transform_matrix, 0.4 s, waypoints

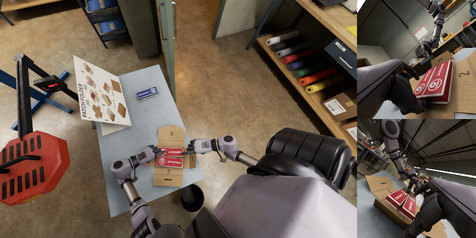R 222 -156 60, 39 44 -81, 54 61 58, 62, tips 15 -6 125, 25 98 126, 5 43 74, -11 40 66, -27 37 59. L 345 -31 36, -17 -56 -81, 23 78 -59, 34, tips 15 -13 124, 24 -82 126, 5 -44 75, -11 -40 66, -27 -37 59. Base. Camera 199 -40 839, 25 -26 -93, -72 -69 0
right matrix: -0.747 0.540 0.388 0.222 0.665 0.606 0.437 -0.156 0.001 0.584 -0.812 0.060; gripper: 0.062; thumb: 0.015 -0.006 0.125; index: 0.025 0.098 0.126; middle: 0.005 0.043 0.074; ring: -0.011 0.040 0.066; little: -0.027 0.037 0.059
left matrix: -0.958 0.234 -0.166 0.345 0.287 0.776 -0.562 -0.031 -0.003 -0.586 -0.810 0.036; gripper: 0.034; thumb: 0.015 -0.013 0.124; index: 0.024 -0.082 0.126; middle: 0.005 -0.044 0.075; ring: -0.011 -0.040 0.066; little: -0.027 -0.037 0.059
base: 0.000 0.000 0.000

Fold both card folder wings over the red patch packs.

right matrix: -0.747 0.524 0.410 0.252 0.665 0.590 0.458 -0.131 -0.002 0.615 -0.789 0.096; gripper: 0.061; thumb: 0.015 -0.005 0.124; index: 0.025 0.097 0.126; middle: 0.005 0.043 0.073; little: -0.027 0.038 0.059
left matrix: -0.958 0.233 -0.167 0.344 0.287 0.776 -0.562 -0.031 -0.002 -0.587 -0.810 0.035; gripper: 0.039; thumb: 0.014 -0.008 0.124; middle: 0.005 -0.043 0.075; ring: -0.011 -0.041 0.066
